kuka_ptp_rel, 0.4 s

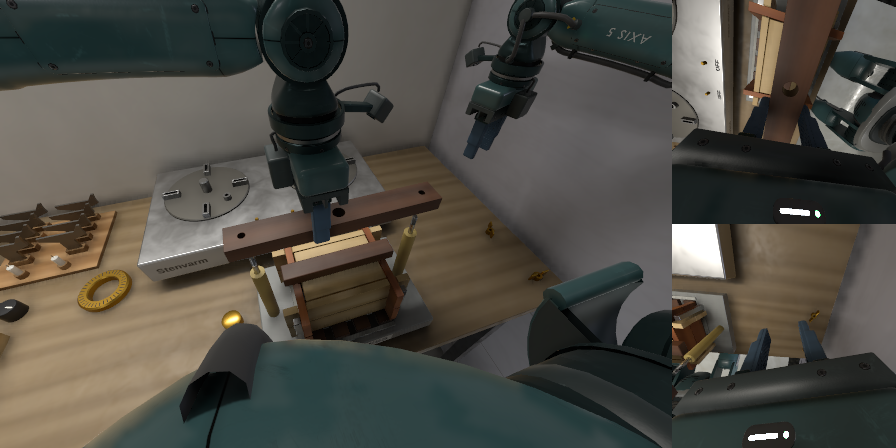R joints 123 69 -118 92 -79 93 2, 450 -431 1037, 0 0 -100, 31 -95 0, 40. L joints 112 4 -92 98 111 -87 4, 338 -73 1060, 0 0 -100, -100 -1 0, 39. Torso joints 389. Base. Head -18 48. Camera 104 -25 1316, 64 -21 -74, -31 -95 0

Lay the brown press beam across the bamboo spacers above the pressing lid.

R: PTP_REL {A1 -0.02, A2 0.04, A3 -0.01, A4 -0.04, A5 0.00, A6 -0.03, A7 -0.07}
L: PTP_REL {A1 -1.65, A2 -0.46, A3 -1.36, A4 0.62, A5 -1.94, A6 1.50, A7 0.37}
L: GRIP(29.4)
